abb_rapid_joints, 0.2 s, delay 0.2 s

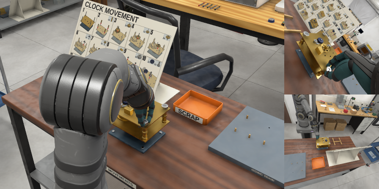R joints -70 -8 -44 132 -36 21 39, 412 152 119, 0 -1 -100, 97 26 0, 11, tips 13 27 104, 21 51 106, 6 50 105. Torso joints 530. Base. Camera -143 -296 702, 63 52 -57, 63 -78 -1
MoveAbsJ [-70.3,-8.4,-44.2,132.2,-35.7,20.7,39.2], vmax, fine, tool0;
g_MoveTo 10.6;
Set_thumb [13.1,27.4,104.2];
Set_index [20.9,50.9,105.9];
Set_middle [5.5,50.2,105.5];
Set_torso [529.5];
Set_base [0.0,0.0,0.0];

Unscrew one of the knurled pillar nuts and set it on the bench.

MoveAbsJ [-110.9,-39.2,-86.6,122.9,-24.9,32.8,-29.4], vmax, fine, tool0;
g_MoveTo 0.0;
Set_thumb [14.3,39.2,100.5];
Set_index [18.9,41.7,102.9];
Set_middle [5.3,43.8,102.8];
Set_torso [530.7];
Set_base [-0.2,0.0,0.0];
